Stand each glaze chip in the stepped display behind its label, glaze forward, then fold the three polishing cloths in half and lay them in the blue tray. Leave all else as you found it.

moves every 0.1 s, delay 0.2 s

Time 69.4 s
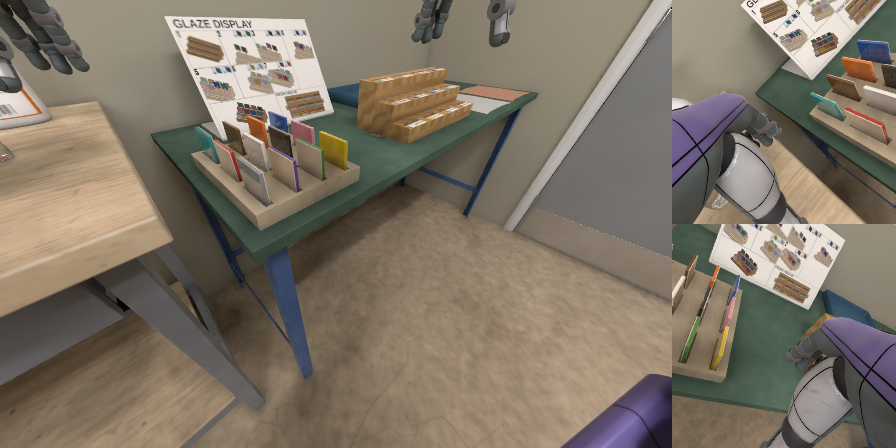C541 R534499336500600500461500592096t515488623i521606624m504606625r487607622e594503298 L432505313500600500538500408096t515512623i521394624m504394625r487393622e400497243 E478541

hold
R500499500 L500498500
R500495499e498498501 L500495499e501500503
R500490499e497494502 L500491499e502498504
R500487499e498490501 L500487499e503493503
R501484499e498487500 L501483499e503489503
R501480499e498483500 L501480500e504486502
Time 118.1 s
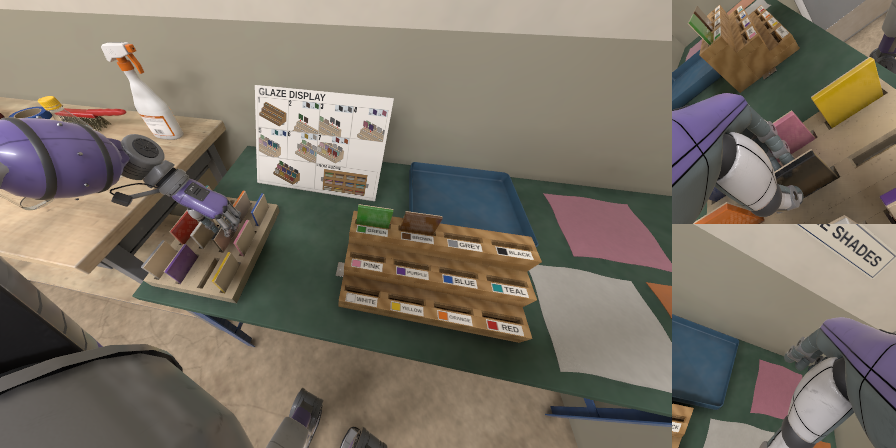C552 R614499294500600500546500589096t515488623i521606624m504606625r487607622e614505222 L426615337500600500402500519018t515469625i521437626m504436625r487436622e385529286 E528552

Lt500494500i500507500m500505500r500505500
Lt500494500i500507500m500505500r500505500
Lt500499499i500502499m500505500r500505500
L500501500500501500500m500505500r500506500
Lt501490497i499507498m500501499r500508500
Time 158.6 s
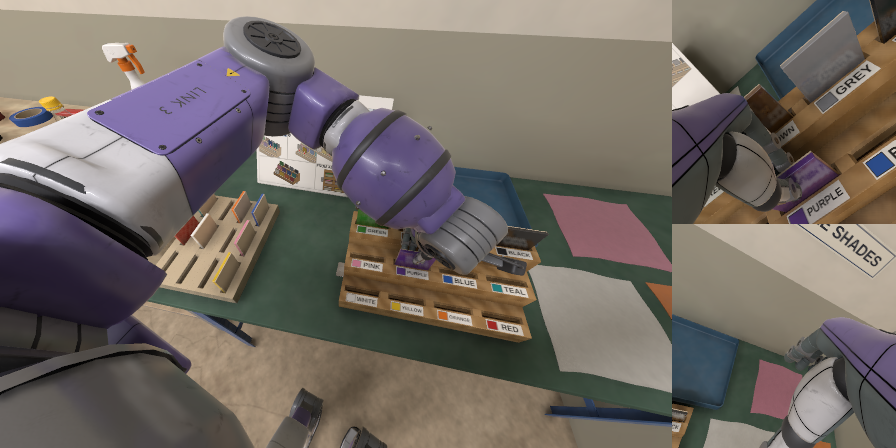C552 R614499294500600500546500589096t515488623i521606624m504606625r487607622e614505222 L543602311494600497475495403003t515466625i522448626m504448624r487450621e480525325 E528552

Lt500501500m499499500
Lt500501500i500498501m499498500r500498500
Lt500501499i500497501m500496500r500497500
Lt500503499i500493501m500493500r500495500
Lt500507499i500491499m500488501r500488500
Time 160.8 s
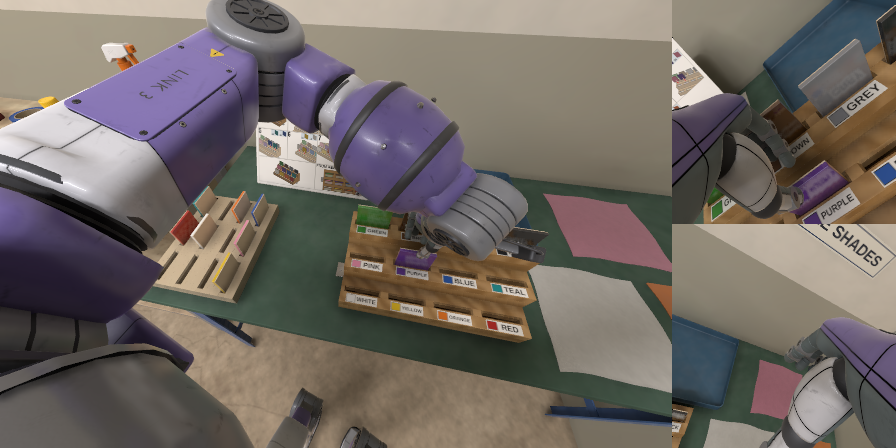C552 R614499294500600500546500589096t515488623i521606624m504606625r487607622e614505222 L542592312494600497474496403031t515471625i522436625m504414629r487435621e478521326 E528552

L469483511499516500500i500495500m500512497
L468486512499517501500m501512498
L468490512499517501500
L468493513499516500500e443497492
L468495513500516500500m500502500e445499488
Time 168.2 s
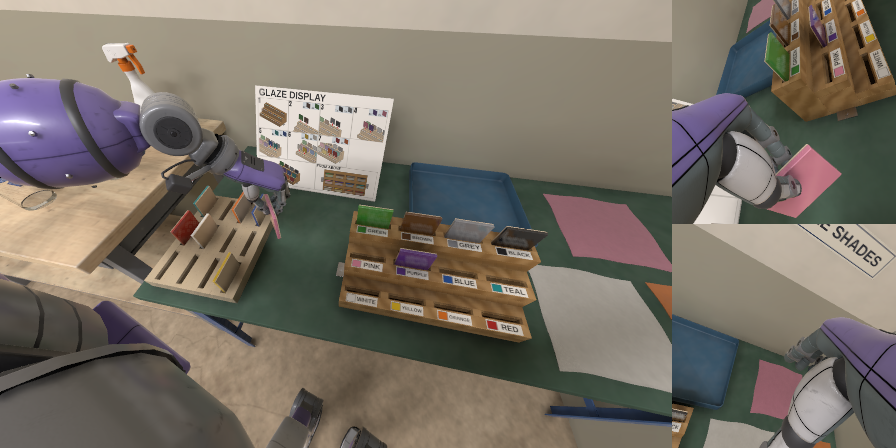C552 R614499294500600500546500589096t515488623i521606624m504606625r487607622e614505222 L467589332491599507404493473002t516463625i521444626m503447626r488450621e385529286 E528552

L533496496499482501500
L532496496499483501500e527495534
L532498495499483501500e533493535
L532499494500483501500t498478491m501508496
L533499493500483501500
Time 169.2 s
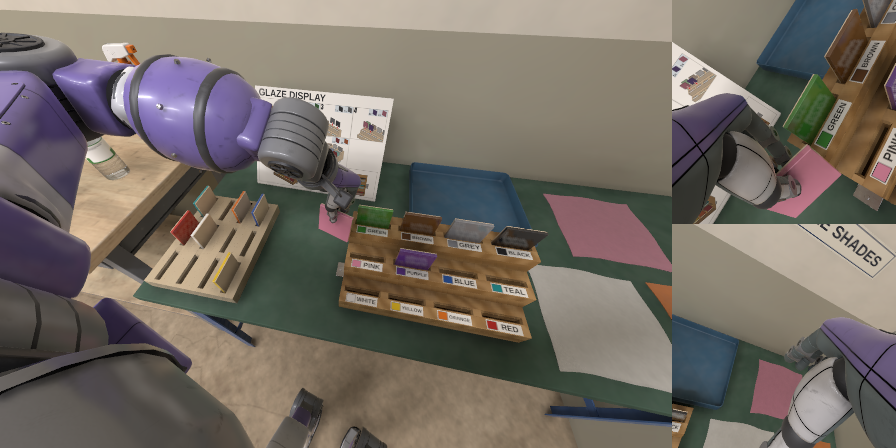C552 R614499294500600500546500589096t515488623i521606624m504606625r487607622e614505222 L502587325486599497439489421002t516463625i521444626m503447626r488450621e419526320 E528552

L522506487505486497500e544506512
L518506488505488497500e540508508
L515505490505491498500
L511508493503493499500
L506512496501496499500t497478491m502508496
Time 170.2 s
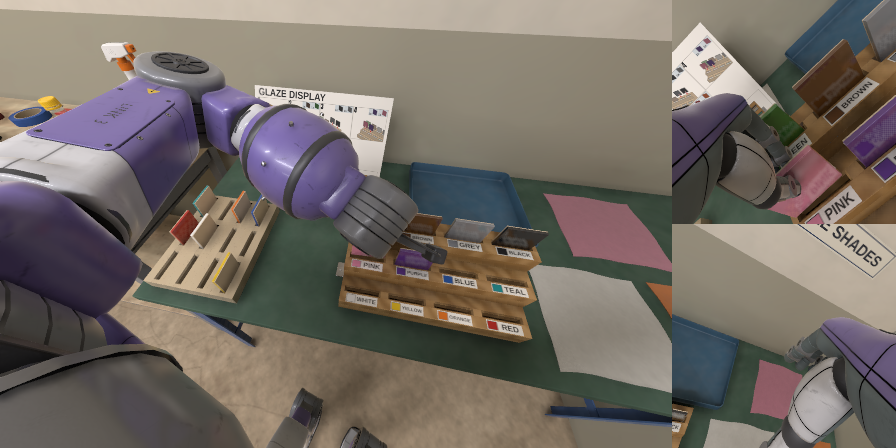C552 R614499294500600500546500589096t515488623i521606624m504606625r487607622e614505222 L518594316492600504469502405002t516463625i521445626m505447626r488450621e451533329 E528552

L501501500501501500500
L500502500501503499500
L500503500500505499500
L499504500500504499500
L499505500500502499500
L500505500
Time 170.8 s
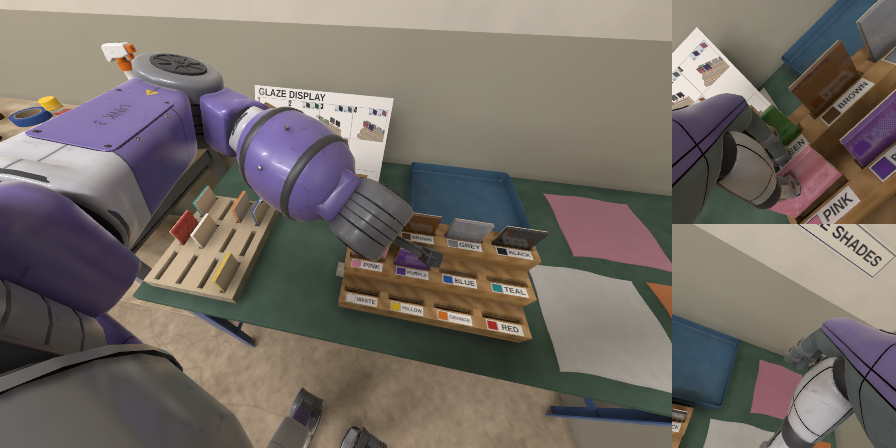C552 R614499294500600500546500589096t515488623i521606624m504606625r487607622e614505222 L519595316494600505465503406002t516463625i521445626m505447626r488450621e450533329 E528552

L501505500
L500505500
L500504500
L500505500
L500507500
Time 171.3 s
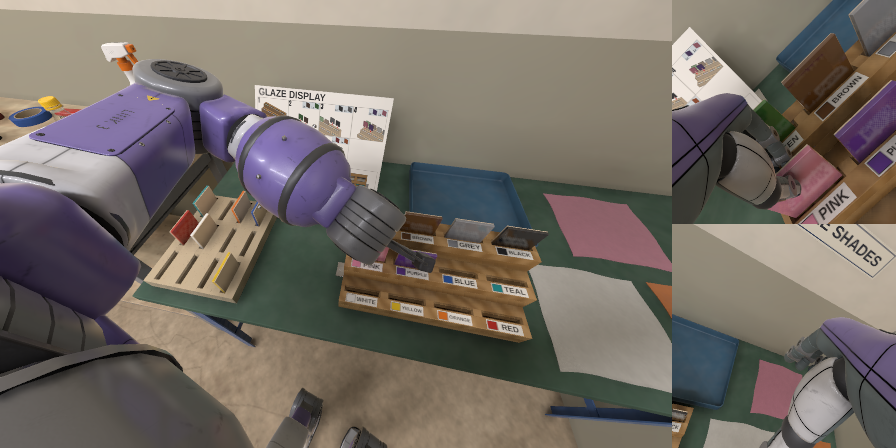C552 R614499294500600500546500589096t515488623i521606624m504606625r487607622e614505222 L518597316494600506464503407002t516463625i521445626m505447626r488450621e449535329 E528552

L501499500
Lt496479491m500508496
hold
hold
L500500500
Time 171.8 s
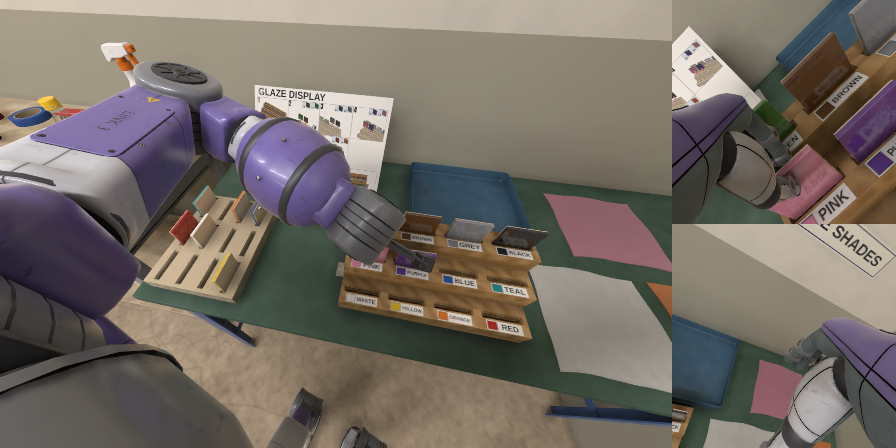C552 R614499294500600500546500589096t515488623i521606624m504606625r487607622e614505222 L519598316494600505464503407002t516463625i521445626m505447626r487449621e448535328 E528552

hold
hold
L499500499
hold
L499502500
L500503501
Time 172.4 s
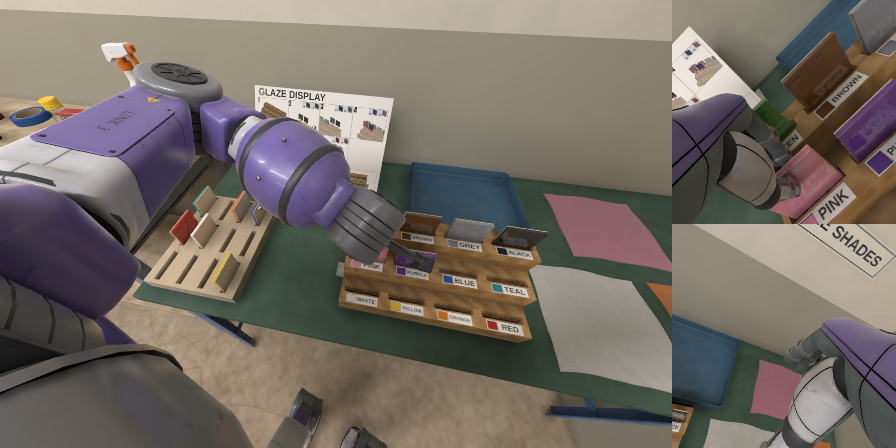C552 R614499294500600500546500589096t515488623i521606624m504606625r487607622e614505222 L518598316495600505464503407002t515463625i521445626m505447626r487449621e448535328 E528552

L500504500
L500504500
L500505500
L500504500
L500504500
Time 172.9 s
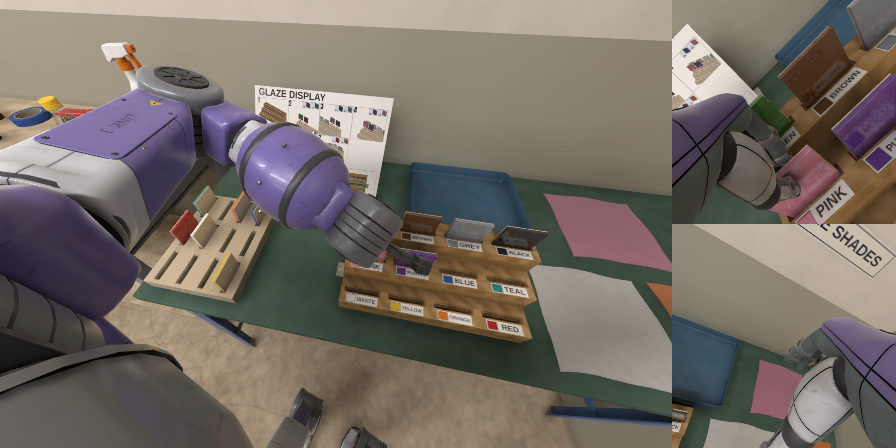C552 R614499294500600500546500589096t515488623i521606624m504606625r487607622e614505222 L518599316494600505464503407002t515463625i521445626m505447626r487449621e448536328 E528552

L500504500
L500504500
L500504500
hold
L500500500
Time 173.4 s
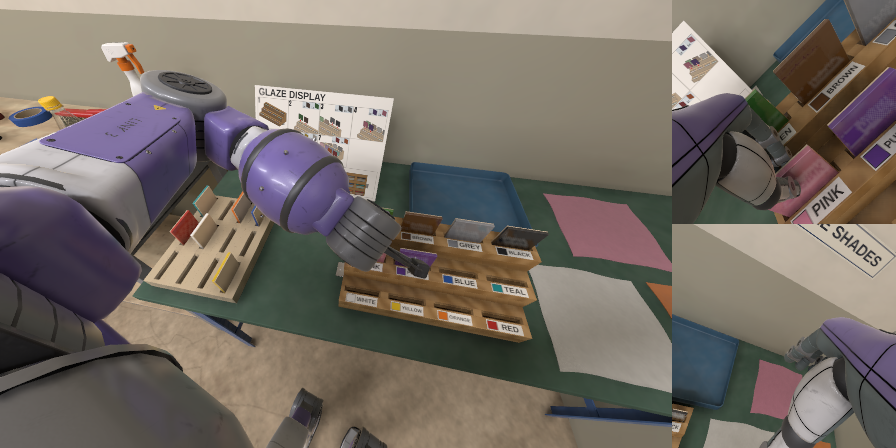C552 R614499294500600500546500589096t515488623i521606624m504606625r487607622e614505222 L518602316495600506464503407002t515463625i521445625m505447626r487449621e448538328 E528552

Lt497479492
hold
hold
hold
hold
L499500499t498485495i499509496m500505497r500502499
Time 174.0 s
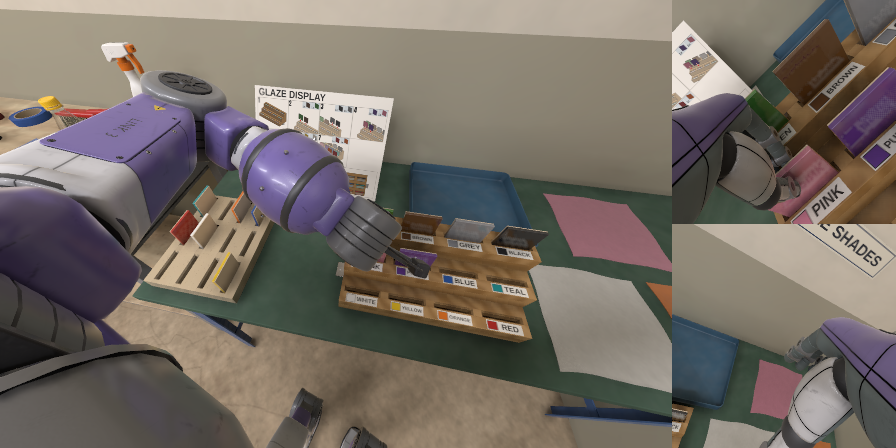C552 R614499294500600500546500589096t515488623i521606624m504606625r487607622e614505222 L518601316495600505464503407002t515464625i521445625m505447625r487450621e448538328 E528552

L499499497t499496499i500503499m500502499r500501500
L499499497t500501500i500499500m500499500r500499500
L500499497t500501500i500498500m500498500r500498500
Lt499501499i500498500m500498500r500497500
L500499499t499502500i500498500m500498500r500497500
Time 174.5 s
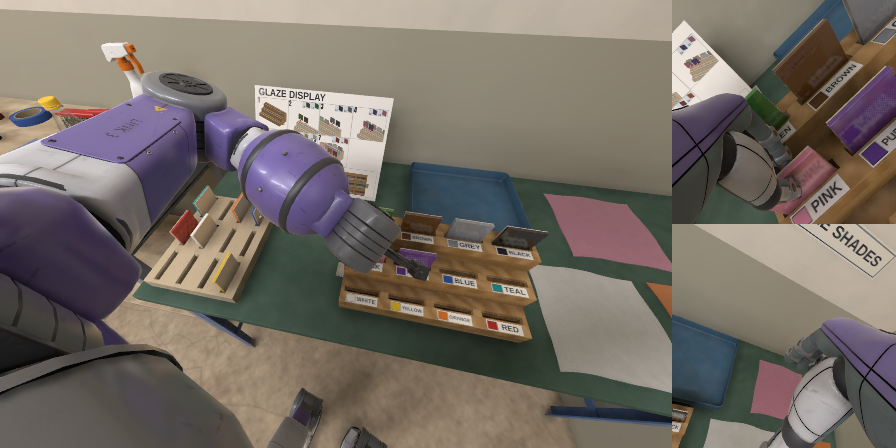C552 R614499294500600500546500589096t515488623i521606624m504606625r487607622e614505222 L518601315494600506464503407006t516466625i521444626m504446626r487449621e449538328 E528552

Lt500505500i500495500m500492500r500492500
L500499500t500503500i500495500m500493500r500491500
Li500497500
Lr500496500
hold
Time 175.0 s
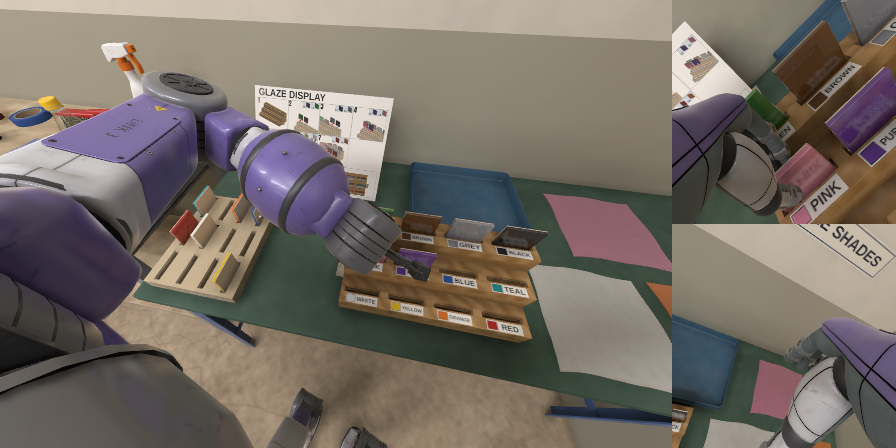C552 R614499294500600500546500589096t515488623i521606624m504606625r487607622e614505222 L518601314495600505464503407016t515469625i521438626m504438626r487440621e449538328 E528552

L500499500
L500493500
L500485500t500499500
L500476501
L499469501500500501500e498479502
L497462506499500504500
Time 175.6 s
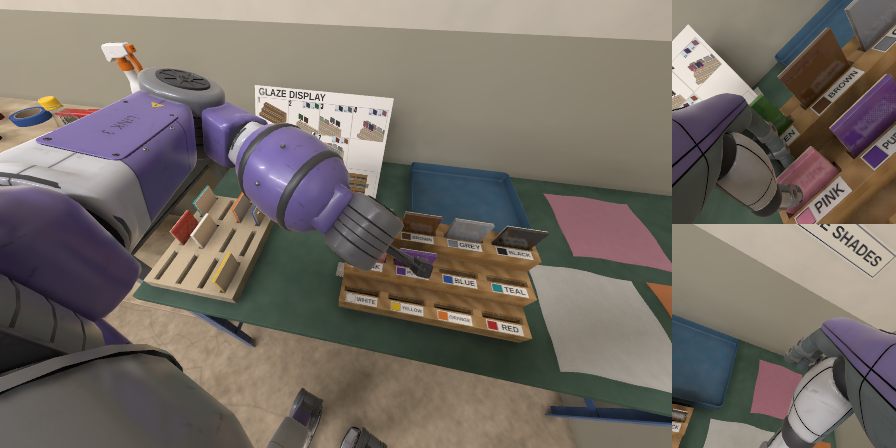C552 R614499294500600500546500589096t515488623i521606624m504606625r487607622e614505222 L518597314495600506464503407017t515469625i521437626m504437626r487437621e448536328 E528552

L494458511499500506500t500502500i500498500m500498500r500498500
L492458513499500507500t500508500i500493500m500493500r500492500
L490459516499501507500t500508500i500492500m500492500
L480471520499505506500e471481493
L469486523499510504500e449493488
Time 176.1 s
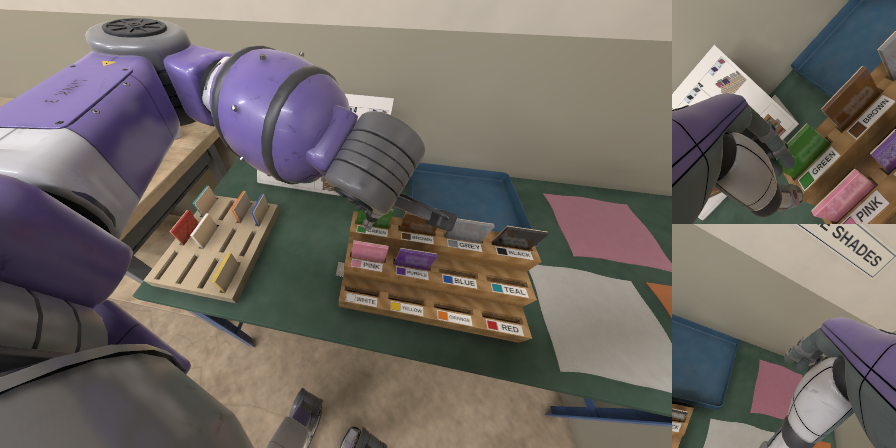C552 R614499294500600500546500589096t515488623i521606624m504606625r487607622e614505222 L515577318487599504463499407020t515471625i521435626m504435626r487435621e445523328 E528552

L463496524499513502500e441501481
L461501525499514501500
L460506523500515501500
L459510520500515500500
L459511518500515499500
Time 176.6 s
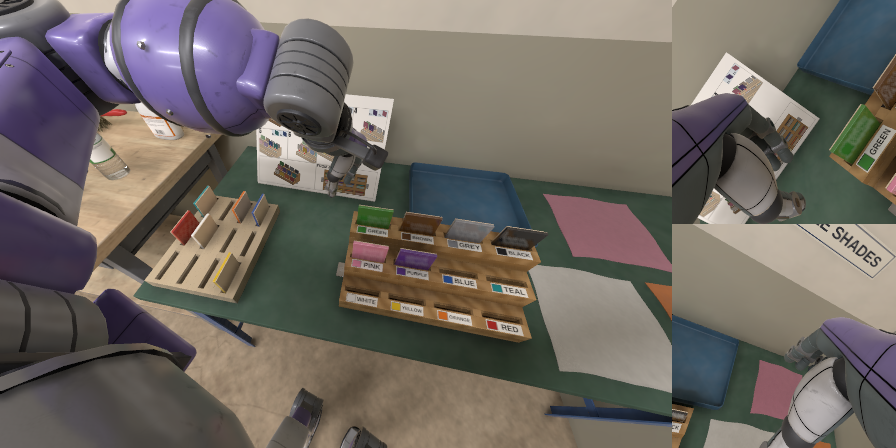C552 R614499294500600501546499589096t515488623i521606624m504606625r487607622e614505222 L499569331482598505447495415032t515476625i521429626m504429626r487429621e420520320 E528552

L458512518500515500500
L458513517500515500500
L459514517500515499500
L458515516500515499500
L458515515500515500500
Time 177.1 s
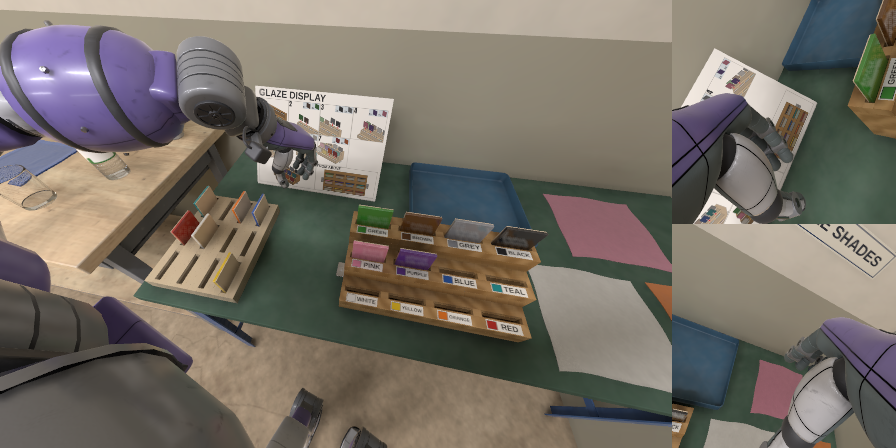C552 R614499294500600500546500589096t515488623i521606624m504606625r487607622e614505222 L476576342485598510425495434032t515476625i521429626m504429626r487429621e394526299 E528552

L457515515500515500500e487505476
L458515515500515499500e490505481
L457516515500516499500e493504487
L458515515500516499500e497502493
L459516513499515500500
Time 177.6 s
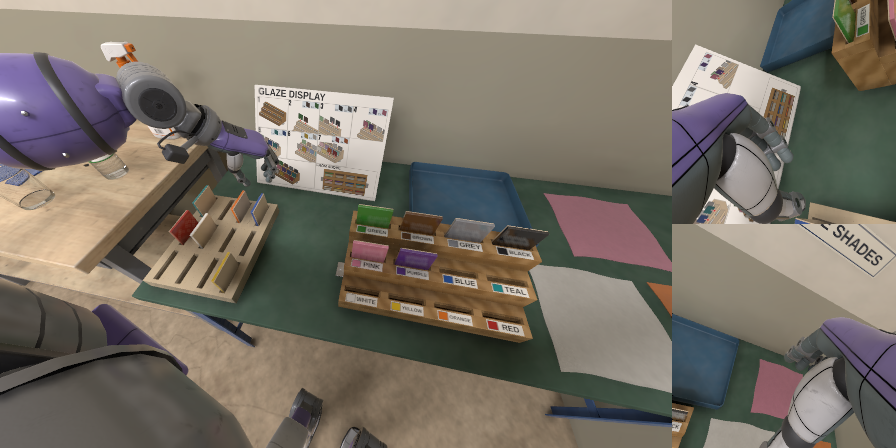C552 R614499294500600500546500589096t515488623i521606624m504606625r487607622e614505222 L453583350490599513410496457032t515476625i521429626m504429626r487429621e384528283 E528552

L459516513499515500500
L459516514499516500500
L459516514499515499500
L459516514500515499500
L458516514500515500500
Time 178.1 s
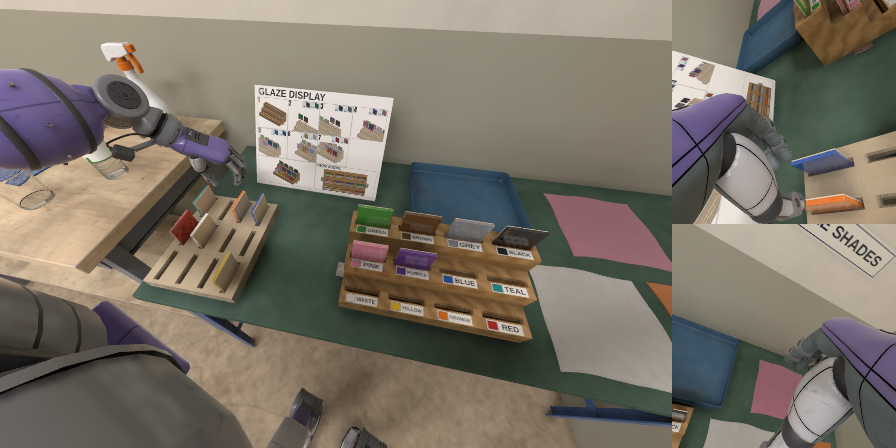C552 R614499294500600500546500589096t515488623i521606624m504606625r487607622e614505222 L430592358496599514401498486032t515476625i521429626m504429626r487429621e384529283 E528552

L457516514499515500500
L461517514499514500500
L471521511500511501500
L482524507500507501500
L490526503
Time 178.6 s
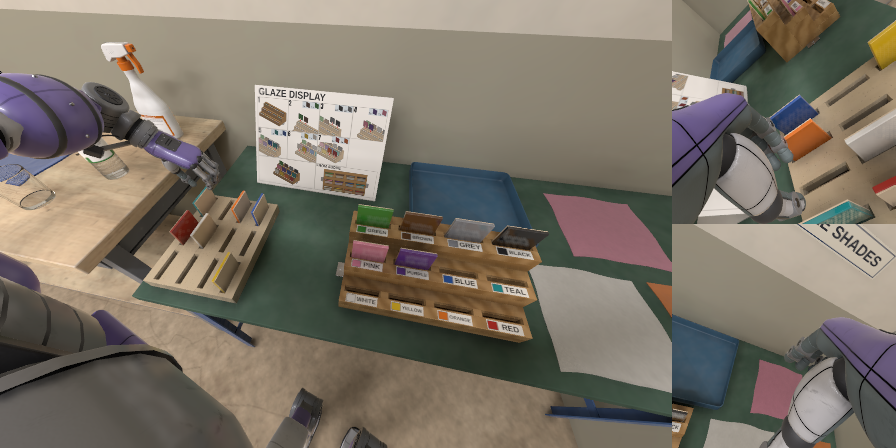C552 R614499294500600501546500589096t515488623i521606624m504606625r487607622e614505222 L408601365503599512401501513032t515476625i521429626m504429626r487429621e393530298 E528552

L497524501
L499519500
L500513500
L500506500
L500502500
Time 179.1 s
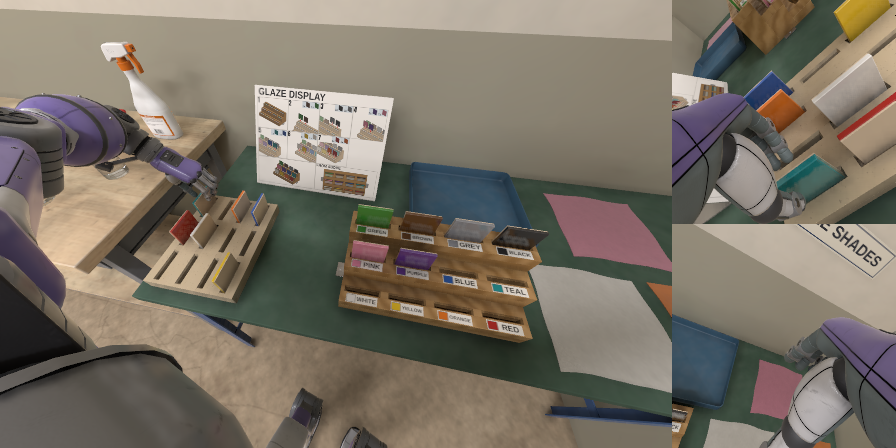C552 R614499294500600500546500589096t515488623i521606624m504606625r487607622e614505222 L403613367503599512402500520032t515476625i521429626m504429626r487429621e402538307 E528552

hold
hold
Lt500496500i500504500m500504500r500502500
Lt500494500i500506500m500506500r500504500
Li500506500m500506500r500504500
Lt500495500i500507500m500506500r500504500
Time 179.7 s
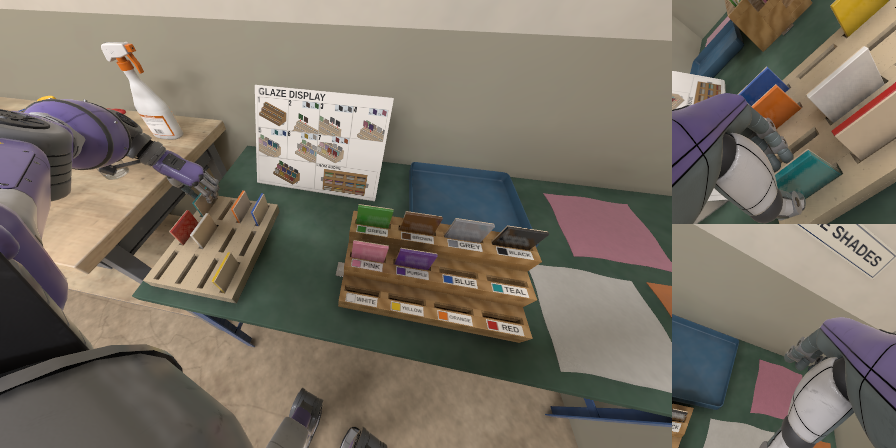C552 R614499294500600500546500589096t515488623i521606624m504606625r487607622e614505222 L403615367502599512402500519028t515475625i521431626m504431626r487430621e403539308 E528552

Lt500496500i500506500m500506500r500504500
Lt500496500i500507500m500506500r500504500
Lt499495500i500507500m500506500r500504500
Lt499495500i500507500m500506500r500504500
Lt500495500i500507499m500506499r500504500
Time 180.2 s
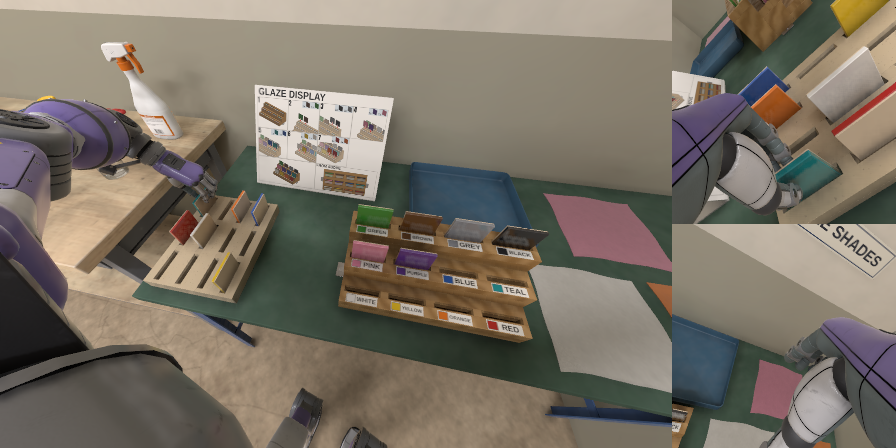C552 R614499294500600500546500589096t515488623i521606624m504606625r487607622e614505222 L403615367502599512402500519011t516467625i521441626m504441626r487437621e403539308 E528552

Lt500499499i500503499r500505500
Lt501491496i499506497m500502498r500509500
Lt502482493i499509496m500503498r500510500
Lt503476491i499512495m500505497
Lt502478492r501504498
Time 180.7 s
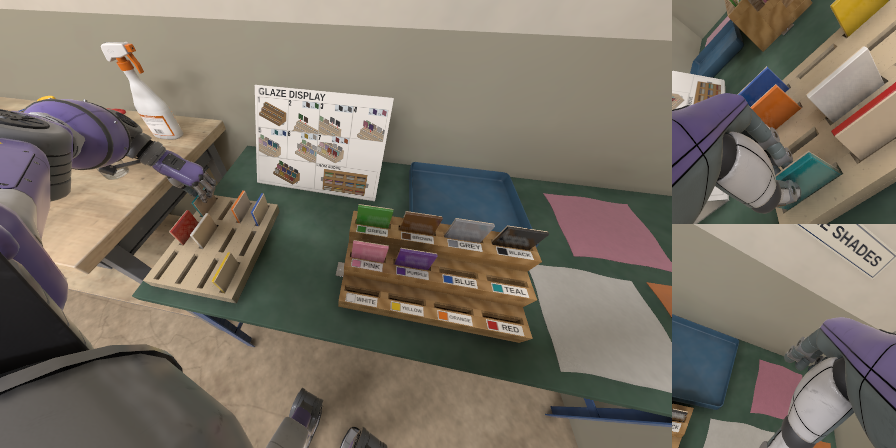C552 R614499294500600500546500589096t515488623i521606624m504606625r487607622e614505222 L403615367502599512402500519004t515465624i521446625m504445625r487446622e403539308 E528552

Li499512495r501506498
hold
Lr501505498
L500499500r502506497
L500492501
L500484501
L500474500
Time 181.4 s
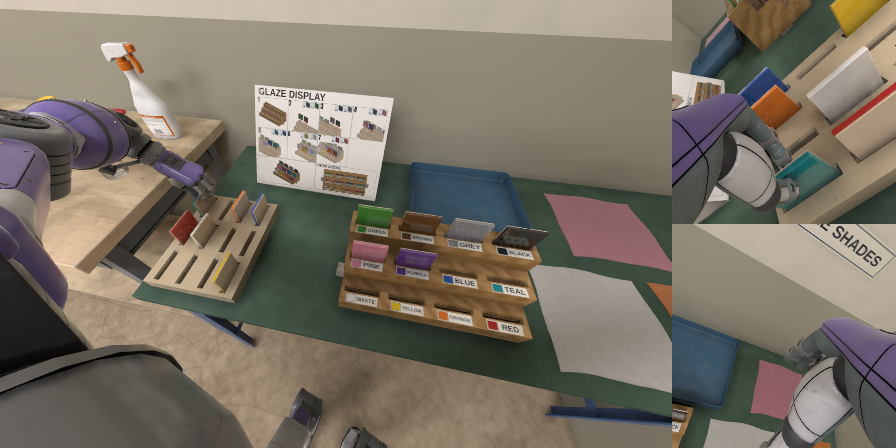C552 R614499294500600500546500589096t515488623i521606624m504606625r487607622e614505222 L403615367502599512402500520003t515464624i521446625m504446625r487447623e403539308 E528552

L500466499
L502460499i499513495r500503498
L506458498500498500500
L520467494501495501500
L534480489502492501500
